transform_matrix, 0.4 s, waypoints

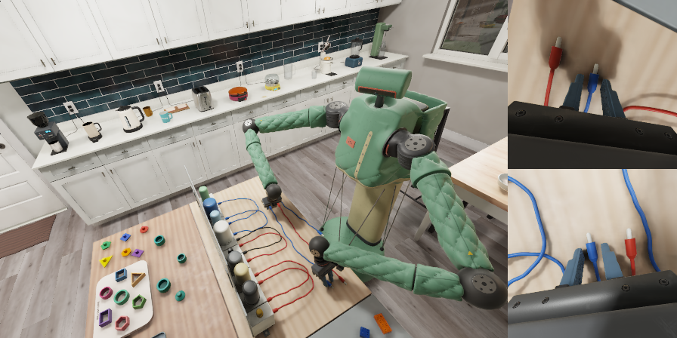R 603 -191 20, -4 -34 -94, -99 12 0, 28. L 615 347 20, -5 35 -94, 99 12 0, 28. Base. Camera 1054 684 1120, -31 -72 -62, -88 47 -10
right matrix: -0.110 -0.993 -0.040 0.603 -0.932 0.117 -0.344 -0.191 0.346 0.000 -0.938 0.020; gripper: 0.028
left matrix: -0.115 0.992 -0.045 0.615 0.930 0.123 0.347 0.347 0.350 -0.002 -0.937 0.020; gripper: 0.028
base: 0.000 0.000 0.000

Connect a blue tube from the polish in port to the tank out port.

right matrix: -0.110 -0.993 -0.038 0.602 -0.932 0.117 -0.343 -0.191 0.345 -0.002 -0.939 0.015
left matrix: -0.115 0.992 -0.044 0.615 0.930 0.124 0.346 0.348 0.349 -0.001 -0.937 0.016
